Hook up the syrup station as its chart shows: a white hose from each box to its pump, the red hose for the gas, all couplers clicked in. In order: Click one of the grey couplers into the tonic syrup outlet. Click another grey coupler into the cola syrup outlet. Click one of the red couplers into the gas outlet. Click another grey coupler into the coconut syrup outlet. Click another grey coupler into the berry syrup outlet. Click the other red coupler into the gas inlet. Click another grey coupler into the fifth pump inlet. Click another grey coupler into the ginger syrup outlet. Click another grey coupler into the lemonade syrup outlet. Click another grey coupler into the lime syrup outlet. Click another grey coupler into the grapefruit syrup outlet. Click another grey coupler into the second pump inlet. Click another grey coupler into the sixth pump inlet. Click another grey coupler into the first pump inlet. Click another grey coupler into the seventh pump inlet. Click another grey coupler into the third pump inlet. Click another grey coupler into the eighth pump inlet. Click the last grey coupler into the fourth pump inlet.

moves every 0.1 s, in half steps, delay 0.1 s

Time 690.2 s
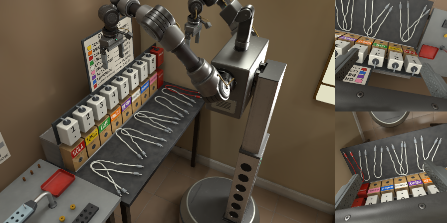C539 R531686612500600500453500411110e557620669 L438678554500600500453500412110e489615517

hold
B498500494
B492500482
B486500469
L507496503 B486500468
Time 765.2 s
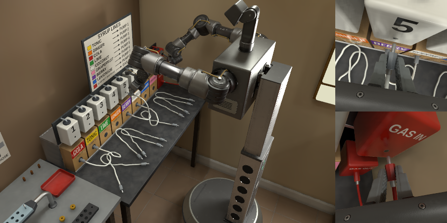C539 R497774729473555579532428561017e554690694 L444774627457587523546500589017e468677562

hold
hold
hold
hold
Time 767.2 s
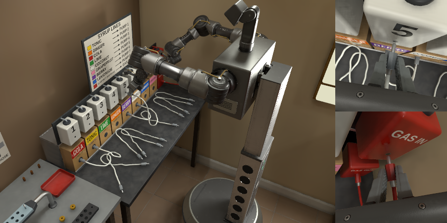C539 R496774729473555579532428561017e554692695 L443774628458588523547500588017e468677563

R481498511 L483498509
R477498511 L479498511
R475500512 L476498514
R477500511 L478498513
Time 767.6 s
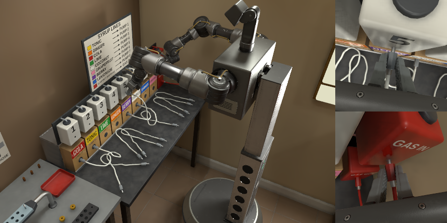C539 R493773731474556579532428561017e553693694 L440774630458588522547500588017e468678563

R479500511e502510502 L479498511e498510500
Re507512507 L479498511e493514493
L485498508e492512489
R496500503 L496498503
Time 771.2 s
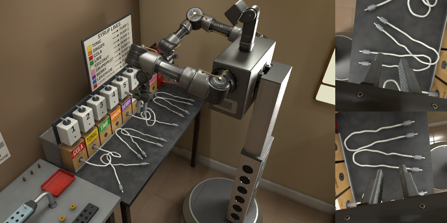C539 R509773664520595526588495452029e538673671 L463775580492594467412509546029e465672555

R534554481520600483500e470570450 L491556455483426509500
R532558485517600479500e476582459 L490556457479426507500e502558516
R531560489511602478500e485584470 L488558459477426505500e503560518
R531560491507602479500e494586487 L486558460479428505500e504566514
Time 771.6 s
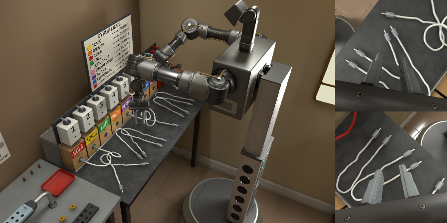C539 R515784660544588516539498408029e532685662 L461786570506590457400506498029e463684555

R529564494503602481500e510584513 L486564458480428503500
R527564494500602486500e527580549 L483572456484432500500
R530574498499598490500e550584580 L481582456490444498500
R533588501497592494500e571588597 L480586459494462499500
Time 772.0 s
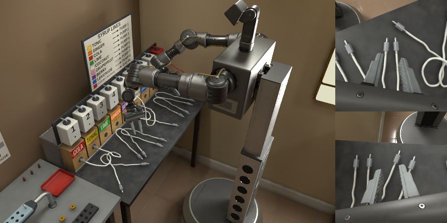C539 R520795658556582485474500404029e533700663 L459798562527584452412501452029e464699556

R531594504498570498500 L485580468498480500500
R523586505500540500500 L491564479500492500500
R512560500500514502500 L495540491
R504530497 L495520495
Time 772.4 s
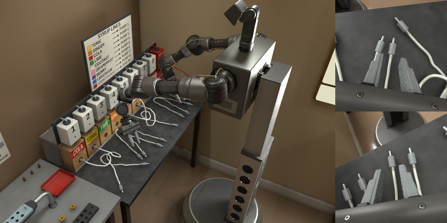C539 R526812659545580459432500426029e544716676 L456813556536582456422500437029e468714557

hold
R500500500500500500500
hold
hold
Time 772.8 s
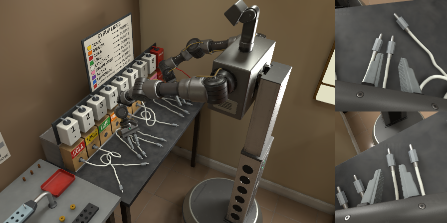C539 R526816658544580459431500427029e544719675 L455815555536582456422501437029e469717558

R500500500
hold
L500500498
L499500496
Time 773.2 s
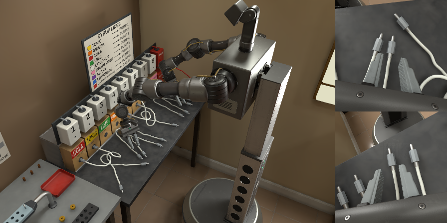C539 R526816659544580459431500427029e544719675 L455815556536582456422501437029e469717558

L500500498
hold
hold
hold
R514512486 L514514484500498500496
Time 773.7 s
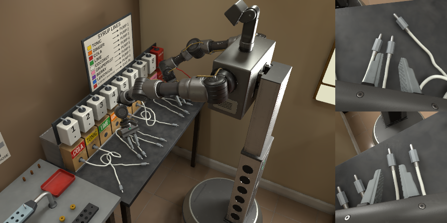C539 R526816659544580459431500427029e544719675 L455815555536582456422501437029e469717557

R528526472 L526528468500498502500
R535536466 L531536461
R528536472 L524536468
R518538483 L513538482
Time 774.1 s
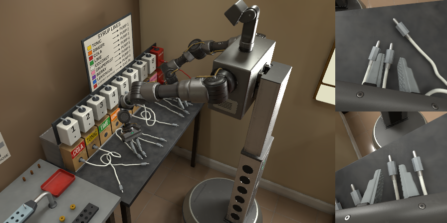C539 R531820654544580459431500427029e547722677 L459820550535583457423500437025e466718551

R507538493 L507538491
R502530500 L502532500
R500520500500500500471 L500520500500500500475
L500510500
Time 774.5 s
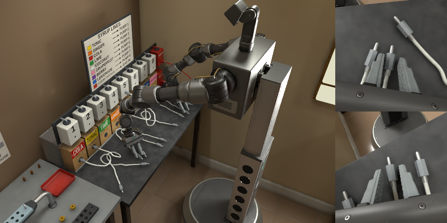C539 R533827653544580459431500427029e548728674 L460827548536583457423500437021e469724551

L500502500
hold
hold
hold
hold
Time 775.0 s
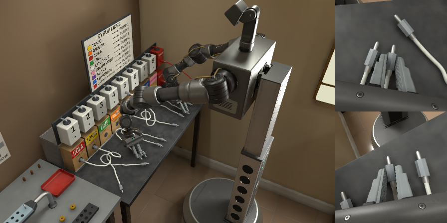C539 R533828652544580459431500427017e548728674 L460827548536583457423500437017e469725551

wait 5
R502480514 L499484506
R505456532 L498462514
R509422559 L491426522
R513402575e523418575 L484402527e471416498
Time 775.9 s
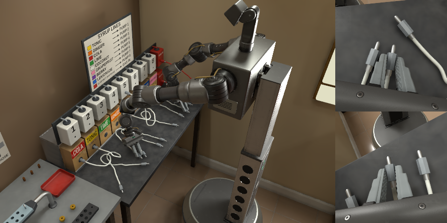C539 R533823656544580459431500427017e550723680 L460823550536583457423500437017e467719550

R516392583498490500500e516406564 L471384522500512502500
R513404573500476500500 L462384516500526502500
R489440546502450500500 L453398507503546506500
R459476520506430501500 L450418501505562509500
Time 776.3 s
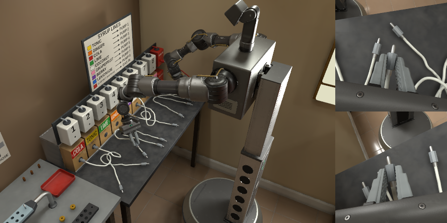C539 R535806669546580461436499423017e552710689 L456805554531583455418499442017e463705550

R442498505509414505500 L451440497510570513500
R438498505511410508500 L452450501514572514500
R447496510512410512500 L460460516520570515500
R451496513510412515500 L471466535524570515500
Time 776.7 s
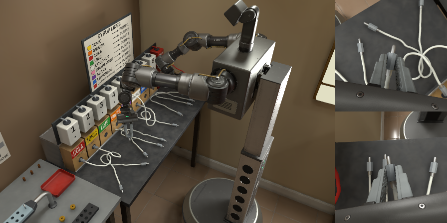C539 R526803672556583495487503401017e535704666 L445792554501588453401494486017e460686545

R454496517507412517500 L485480551524570511500e487474451
R451496513504412516500e493468491 L497492559524570509500e489496455
R449496512502412514500e501478508 L507506562521572505500e490514459
R447496510500412512500e504482516 L511512563518574501500e493518469
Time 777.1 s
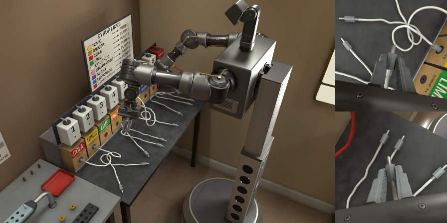C539 R518802675543587524536508407017e533698663 L443788562480593469404487525017e458682539

R449494514499412508500e504482516 L516514564510576501500e497526478
R451498511499412504500e507488517 L520516564502574500500e497530496
R451502509500412500500e511502523 L522522564494574503500
R449502510502412498500e514508526 L520524564489574506500e506530538
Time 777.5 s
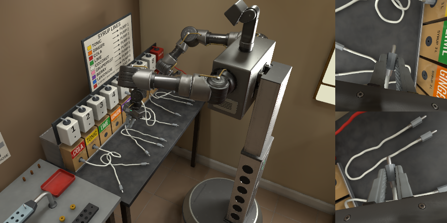C539 R507801677516589543584510447017e534696666 L445791575468594491431484570017e457688537

R451506507507412493500e514518524 L519530560483572511500e513536547
R450508505509412493500e513522522 L517530558480570515500
R451514499513412492500e518532528 L514534555481570519500e520542552
R453516497513412494500e528538538 L510536551483570523500e515548536
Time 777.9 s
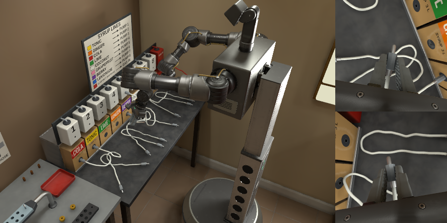C539 R499802678496587549600508495017e536699669 L448796585460592497466489593017e459693544

R456524492514412496500e538548549 L503544546487570522500e509560509
R456526492514412500500e545542556 L492550540491570522500e501560482
R456532490512412502500e549534559 L473560534494570517500e492564445
R452536489508414503500e553534561 L454564529498566514500e488564419
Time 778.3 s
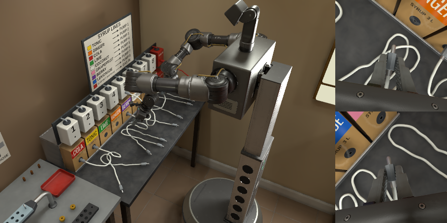C539 R490806677471583547587502550017e542706677 L449804594449585509512497599017e461702548

R436544491504426501500e543540542 L429556525501550508500e495560422
R421546498502440502500e529548516 L417544524503532504500e499542452
R420536508500462502500e507538491 L425526525
R438520515 L444512520
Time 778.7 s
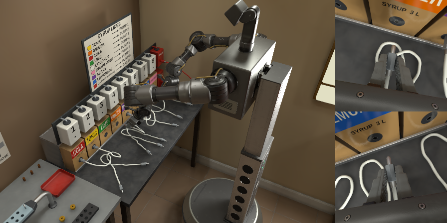C539 R479813676451581532554499584017e549713684 L438814599449583524544501590017e460713536

R464506513498494502500 L471502512
L488498504
L498498500500500502500
hold
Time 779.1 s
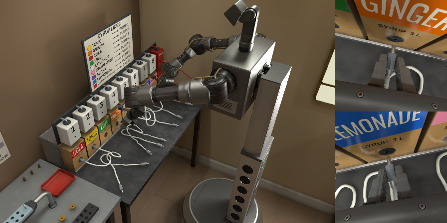C539 R470816678448581528547500589017e548716682 L431816602450582526546500589017e461714537

R500502500
R496504503 L496502501
R491504505498502498500 L490500503500500498500
R487502506 L487500506
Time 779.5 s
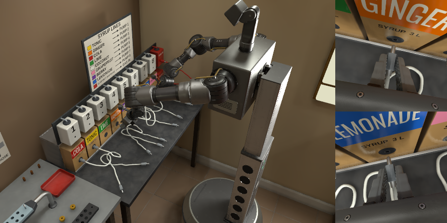C539 R470816678448581528547500588017e548717682 L431816602449582526546500589017e461714537

R487500506 L485498508
R485500508 L485500508
R483500511 L483500511
R479498511 L481500511
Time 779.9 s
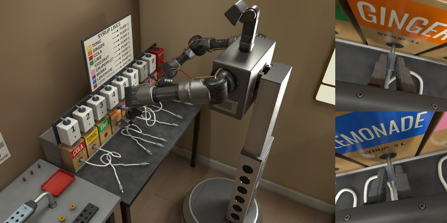C539 R468816679449582527547500588017e547718680 L428816604450583526546500589017e461715539

R472500516 L476500514
R474502514 L474500514500500502500
R479502511 L477500511
R479502511 L479500511
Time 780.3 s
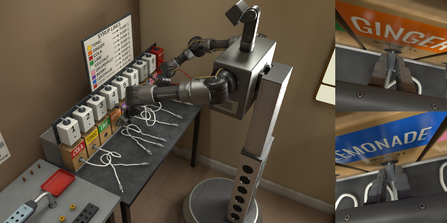C539 R465816681449582527547500588017e546718678 L426816605451583526547500588017e462715541

L481500509
R491502505 L490500503
R500502500 L500500500
R506502497 L504500497
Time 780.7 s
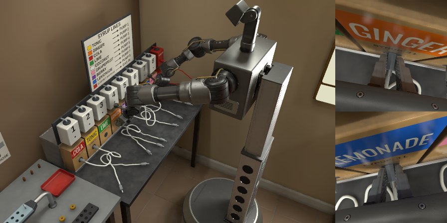C539 R464816681449582527547500588017e545719677 L425816605451583526547500588017e462715541

hold
L504500497
hold
hold
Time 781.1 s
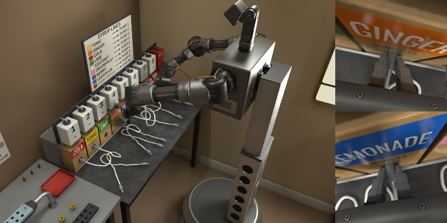C539 R464816681448581528547500588017e546718678 L425816605450582527547500588017e462715540

R504502497500500498515 L504500497500500500514
R504502497500500498512 L504500497500500500512
hold
R502500500500500500500
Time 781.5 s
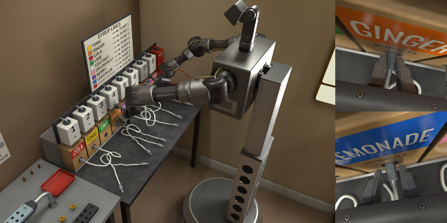C539 R465816681449581528547500588032e546718678 L425816605450582527547500588025e462715540

hold
hold
R508490499500500500508 L507490495
R521476493 L522472487
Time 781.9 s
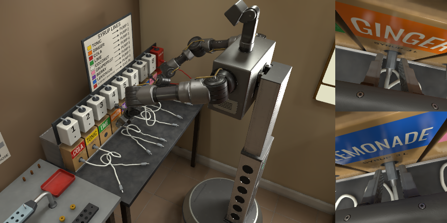C539 R465816681449581527547500588029e546718678 L425816605450582527547500588029e462715540

R545458491500508500500 L547452475500490498500
R573446487498524498500 L573440463498474498500e488466486
R588444493495548497500 L581440458497450496500e498480516
R582450496491570493500e496488499 L571450463497426492500e517500562
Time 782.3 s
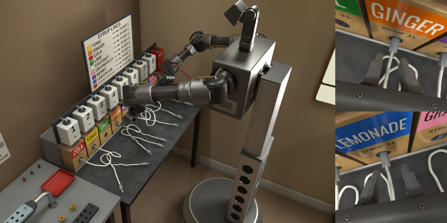C539 R477807679453582533559501581037e550711687 L437806599448583519533500594029e460709537

R573464499486584490500e478502473 L556466471498406486500e528500593
R564472499482592488500e470504460 L549478475499396482500e532480610
R565480501478594489500e468488462 L545482475501394480500e529456603
R565480501476594491500e469464470 L545480475503394479500e522444578
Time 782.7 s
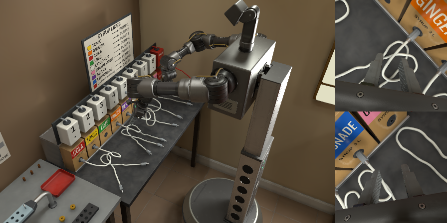C539 R488802679476587542590503544037e548712684 L446801594453588492481498598029e463709549

R567480502479594495500e473448482 L549480473508394483500e518446556
R569482504484596498500e480446489 L550484472508394487500e514450542
R570486506490596499500e484450490 L550490472505394491500e514458538
R568492506498598500500e484456486 L551494474501392496500e515470534
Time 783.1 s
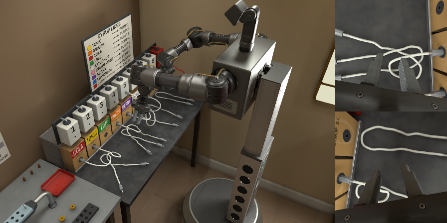C539 R502798680504593536597504478037e543702680 L456798589478593470418499558029e467697562

R568498508506596497500e478466475 L551498474494394501500e517486532
R568504510513596492500e474480463 L551502476486394502500e521504533
R567508512516594487500e473500457 L549508475480396499500e520524527
R563512513516594484500e478526459 L547516475477396495500e518532524
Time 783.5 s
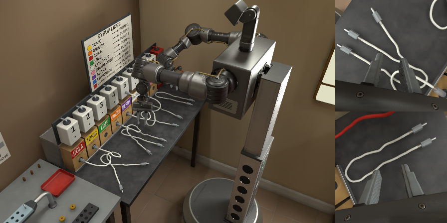C539 R513798681525591532572505431037e540697677 L464798585499591459400500502029e469695566

R561520513513594480500e484546462 L545522475476398491500e514544512
R559528516509592480500e490564463 L543526479478400489500e503548493
R561540517508588483500e500572474 L545536479482400488500e489560463
R562556521504578489500e515578494 L545550477488404490500e473566427
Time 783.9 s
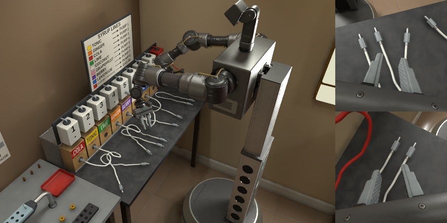C539 R525803684551584516521506402037e537704670 L473802580533584456420500439029e472703569

R555564518501558494500e522576501 L541562478495422493500
R539564515500532498500e521576491 L530566481499454496500
R519548507500512500500e513562480 L519554491500482498500
R508526503e506538483 L508530497500496500500
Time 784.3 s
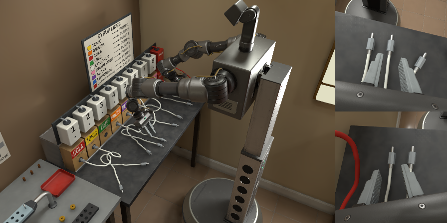C539 R534815687557582498487507401037e540721667 L480815577553580472454500411029e469717556

Re503512493
hold
hold
R522512497e511490533 L522514487
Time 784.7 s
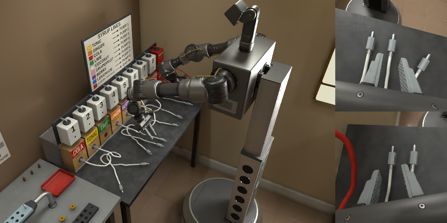C539 R534816688557582498487507401037e541723666 L480816577553580473454500411029e469718557

R542526496500498500500e525488557 L541526478500498498500
R550536497e531492560 L552536472
R540536496 L543534479
R526536496 L526536486
